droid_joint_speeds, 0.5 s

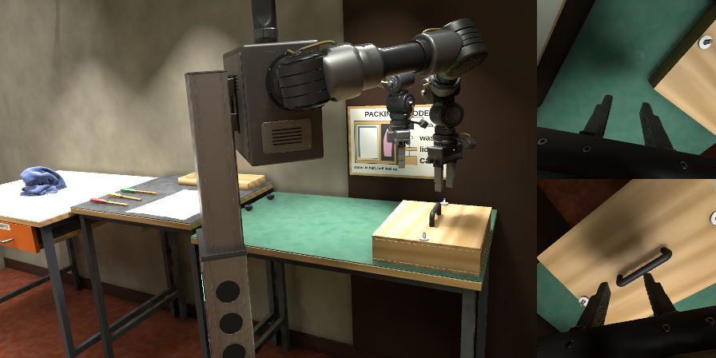R joints 99 -2 -119 79 -63 15 -124, 547 -27 178, 0 0 -100, -89 -45 0, 48. L joints 99 29 -114 92 -70 7 134, 556 251 193, 0 0 -100, -32 -95 0, 40. Torso joints 827. Base. Camera -198 -1149 535, 19 95 -23, 97 -21 -7

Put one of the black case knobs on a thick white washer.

[0.00, -0.01, 0.00, 0.00, 0.00, 0.00, 0.00, 0.56, 0.00, 0.01, 0.00, 0.00, 0.00, 0.00, 0.00, 0.63, 0.000, 0.000, 0.000, 0.070]
